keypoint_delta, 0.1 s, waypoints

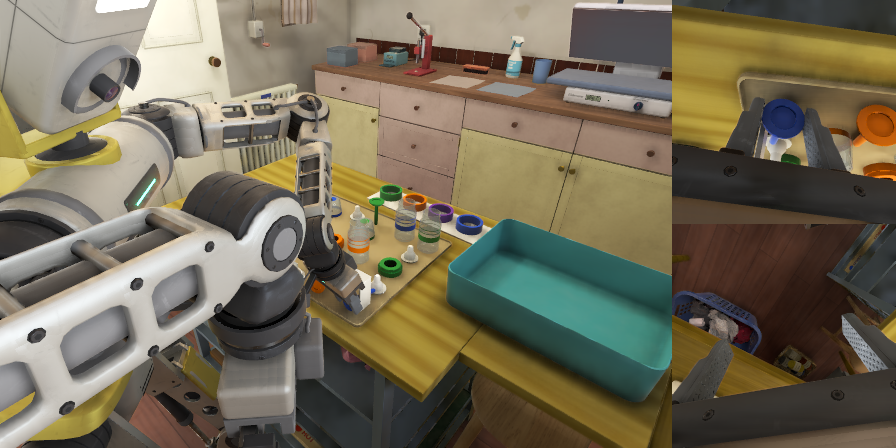R -60 346 221, 0 100 0, -6 0 100, 110. L 13 573 629, 29 92 25, -65 -1 76, 39. Base. Camera 603, -1 53 85, 100 2 0

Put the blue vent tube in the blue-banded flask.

R499500499 L472473471502500497497499504 B500500500
